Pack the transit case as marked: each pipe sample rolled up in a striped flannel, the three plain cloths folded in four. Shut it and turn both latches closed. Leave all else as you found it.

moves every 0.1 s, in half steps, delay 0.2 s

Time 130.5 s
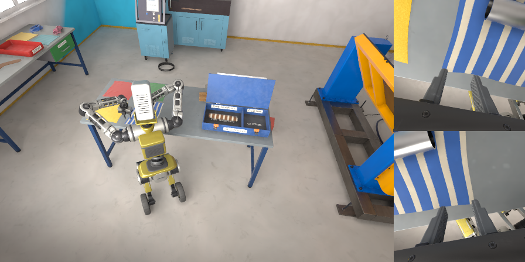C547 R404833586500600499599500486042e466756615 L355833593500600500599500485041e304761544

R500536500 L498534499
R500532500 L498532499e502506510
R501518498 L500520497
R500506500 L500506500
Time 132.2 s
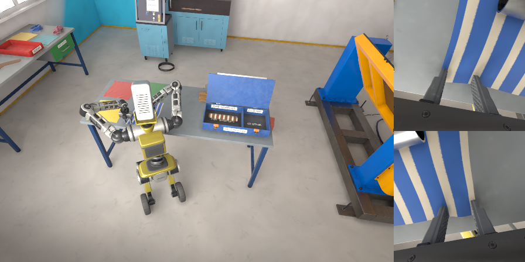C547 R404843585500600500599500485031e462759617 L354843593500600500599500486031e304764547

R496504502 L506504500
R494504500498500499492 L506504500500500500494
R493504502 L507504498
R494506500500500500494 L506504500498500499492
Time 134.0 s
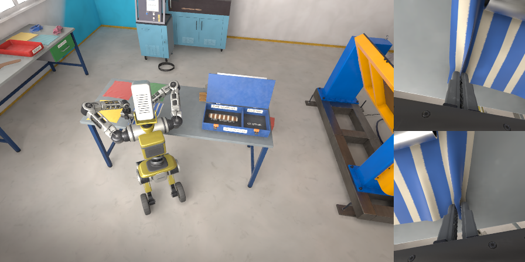C547 R400843586500600500599500485009e459759617 L358843592500600501599500486002e306763549

R503460515496500499500 L501458514494500500500
R501460514494500500500 L503458515494500500500
R500462518492500501500 L504462519492500501500
R503464524492500501500 L505464525490500502500
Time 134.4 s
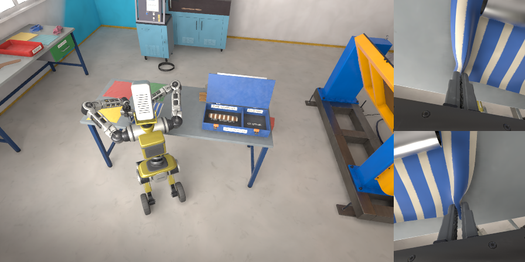C547 R400836588500600497599499486009e464759617 L359836594500600497599500486002e308761549

R505468528490500502500 L504468529490500502500
R505470531489500501500 L504472529490500502500
R503474534489500501500 L506476534492502501500
R504480535492500501500 L504478535492500501500
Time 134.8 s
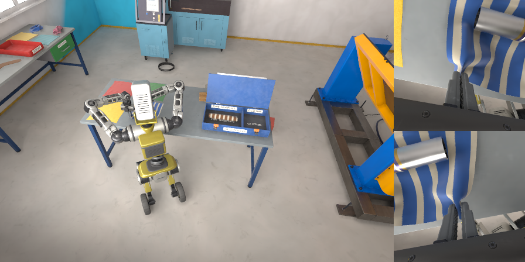C547 R401828594499599490599500486009e471761617 L360828600499599489599500486002e313759555

R506482536492500501500 L505482538490500502500
R506482539492500501500 L506484539490500502500
R505488541490500502500 L506488539492500501500
R505492541490500502500 L506492542492500501500
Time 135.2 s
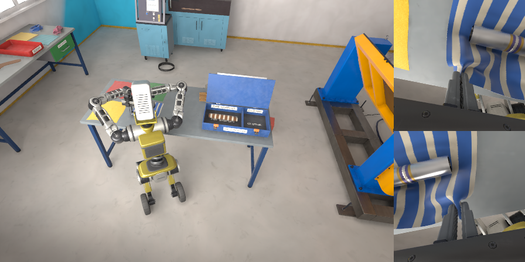C547 R402823602498598482599499486009e475763618 L361823608497598482599500485002e320760562

R506498542494500500500 L506498542493500502500
R507502545494500500500 L506502542494500500500
R505508544494500500500 L505506544494500500500
R506510542 L507510545496500502500
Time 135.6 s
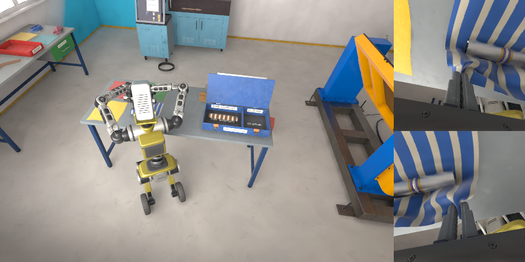C547 R403822611497597476599500486009e477767620 L362822617497597476599500485002e328764570

R506512539497500500500 L506514539496500502500
R505516538494500500500 L506516536496500502500
R506524536494500500500 L504524535496500502500
R504532532 L504532532497500500500
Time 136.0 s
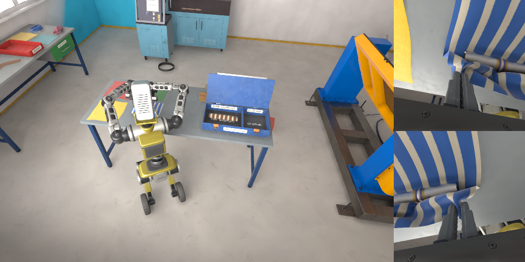C547 R405824620497596473599499486009e477771621 L363824626496596472599500486002e338769577

R503536524497502500500 L503538524497500500500
R503540515 L503540515
R502544510499500502500 L501542508
R500542503 L500542506500500500500
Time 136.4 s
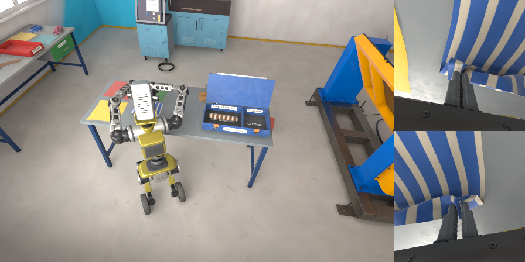C547 R406831627496595469599499485009e477776623 L364831633496595469599500486002e344777582

R500526500 L502528501
L500508500
hold
hold
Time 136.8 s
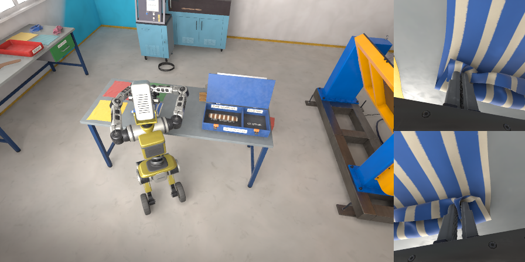C547 R406838628496595469599500486009e477778624 L365838634496595469599500486002e345780582

R503496500 L497498500500500500510
R507494501500500500503 L495494503500500500511
R509494502 L493492505
R509494502500500500508 L493494505500502500507
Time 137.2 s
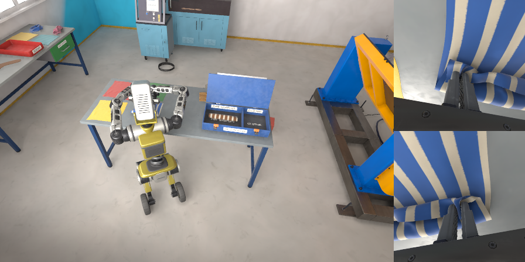C547 R406838627496595469599500486009e477778623 L364838634496595469599500486013e345780582

R507494504503500500500 L493496505503502500500
R508496506506500500508 L495496506506500500508
R508496506 L495496509
R508496506503500500500 L495496509503500500500
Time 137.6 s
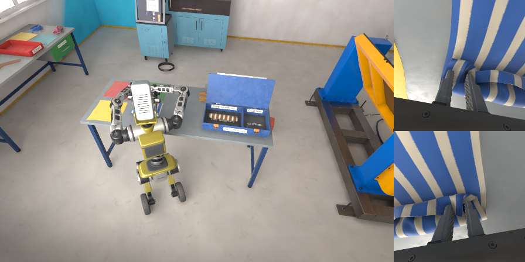C547 R408836628496595471599500486028e479777623 L363837635495595470599500485028e344779582

L496498505503500500500
hold
R500500500 L500500500
hold
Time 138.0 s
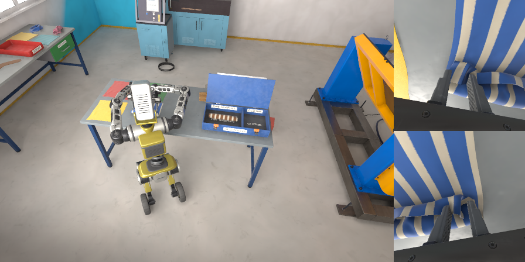C547 R409836629496596472599500486028e480777623 L362836636496596473599500485028e344779582

hold
hold
R505488512510500498500e500482494 L503486515513500498500
R508474525518500497504 L505470528524498497505
R505468522521502497500 L498462524525494498500
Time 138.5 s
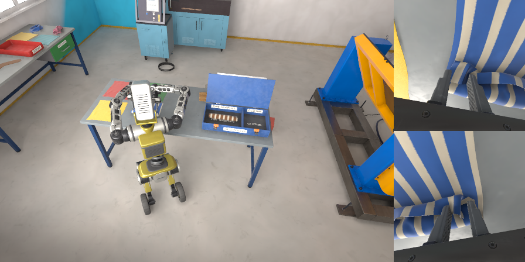C547 R410835631497597475599500486028e480776622 L362835638497597476599500485028e343778582

R500472516518506497506 L487464518521488497507e474462478
R486472507517510496500 L471460512517478499500e474466481
R476472501515514497506 L461456509510472501506e477476481
R470474495513516498500 L454460505508472499500e476480482
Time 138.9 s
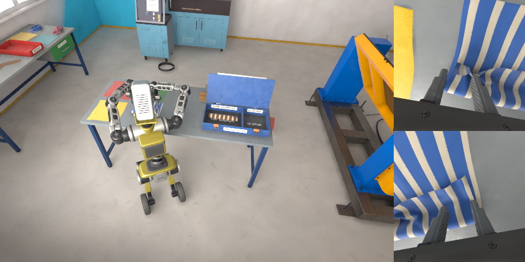C547 R409828634498599489598500481038e479770620 L359826642499600492600501495040e338771577

R465478492511516496500 L452466504508472499504
R465484489510518498500 L455476501506470500500
R469492487507520498500 L459482499504470498500
R472498484504520498500 L463488497501472496500
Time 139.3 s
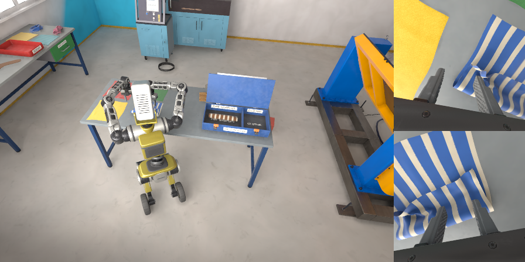C547 R402823632500600499595500469044e473765619 L349819643501600498598500517050e333767574

R471502481502520501503 L467492496498472493500
R471504481500520500500 L468496494495470493500
R473504480500520500500 L470496493495470493500
R471504478500522500500 L470496493496472492500
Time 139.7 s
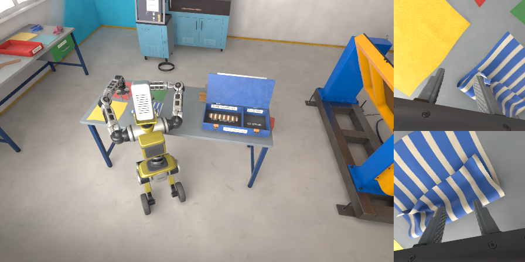C547 R396823628501600500589500454047e467763619 L341817642505600498592496539050e329767572

R471506475500522500500 L471496491496472492500
R472508474500520500500 L474496491495472493500
R474512472499520502500 L474496491495470493500
R472514471499522502500 L475498489496470492500
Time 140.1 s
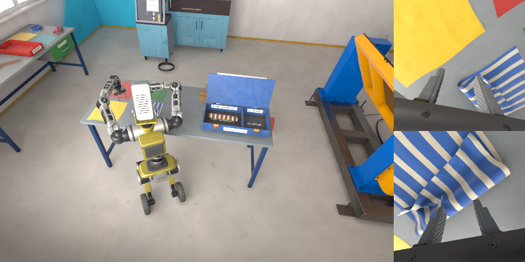C547 R389825623501600500580500440047e460761618 L335816640512599497581492558050e325768570

R475516471500520500500 L478500489498474493500
R484510481 L488500492498484496500
R495504493500504500500 L497498497
hold
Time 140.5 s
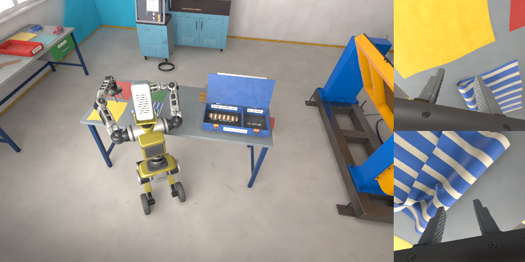C547 R384828617501600500572500430047e455761617 L330815638517598497568490573050e321768567

L500500500
R499500502
R493504502
R487510502500498500500
R486512504
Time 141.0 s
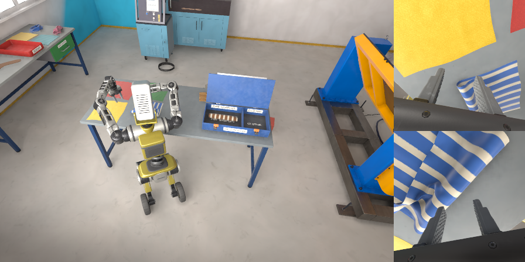C547 R384828618500600500571500430047e454761617 L330815638517598497568490573050e321768567

R487512502
R493514502
R497514500500500503500
R498516499
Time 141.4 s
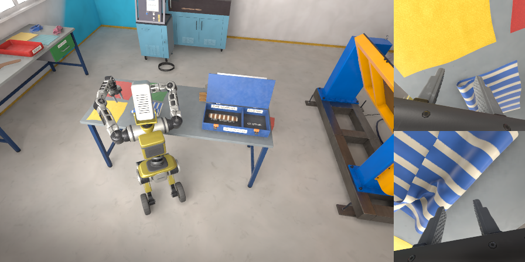C547 R381830618501600500572500430047e452763617 L330815638517598497568490573050e321768567

R500516500500500500500
R500510500
hold
hold
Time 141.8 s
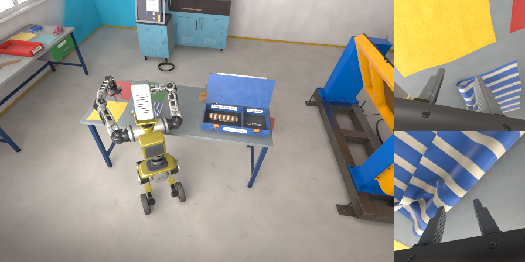C547 R381834618500600500572500430047e452764618 L330815638517598497568490573050e321768567

hold
R500502500
hold
R500504500
hold
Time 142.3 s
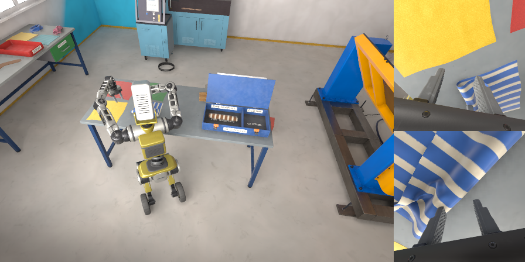C547 R381834618499600500572501430047e452764618 L330815638517598497568490573050e321768568

R502504504
R502506510
R502506513
R503506515
R503506515
R504506514
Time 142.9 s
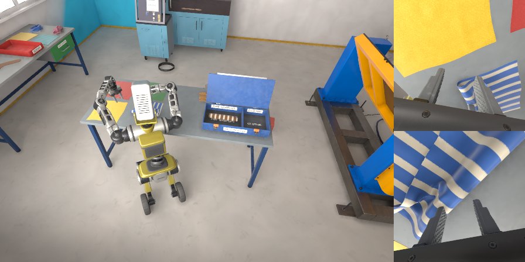C547 R381834620499600501572501430047e452764618 L330815638517598497568490573050e321768567

R504506514
R503506515
R503506515
R504506514
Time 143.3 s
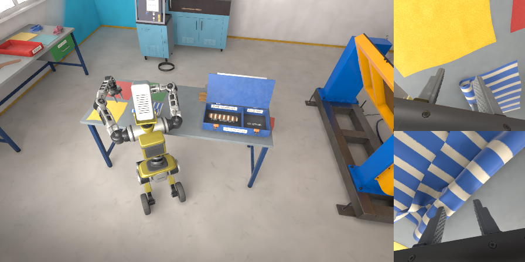C547 R382834623499600501572501430047e453765619 L330815638517598497568490573050e321768567

R504506514
R504506514
R504506514
R504506514
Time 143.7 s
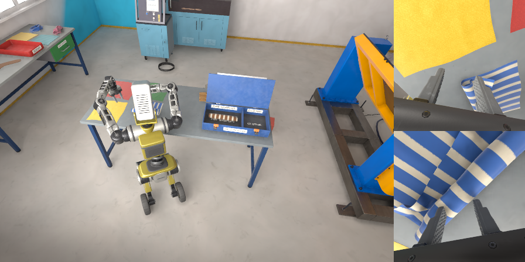C547 R382834626499600500572501430047e453766619 L330815638517598497568490573050e321768567

R503506515
R503506515
R504506514498500499497
R503508515
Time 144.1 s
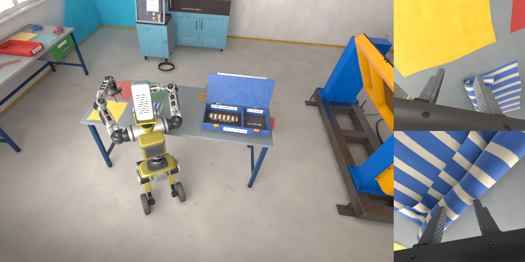C547 R382834629499600500572501430047e453767620 L330815638517598497568490573050e321768567

R503508515
R503506515
R503506515
R503506515
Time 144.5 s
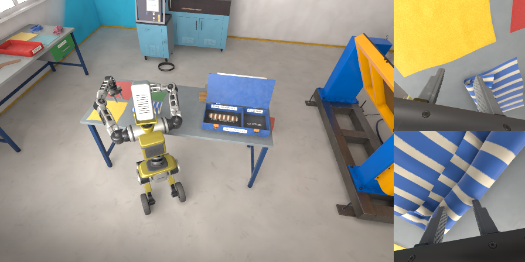C547 R383834632499600499572500430044e453768620 L330815638517598497568490573050e321768567

R503506515501500498503
R504506517
R504506517
R503506515
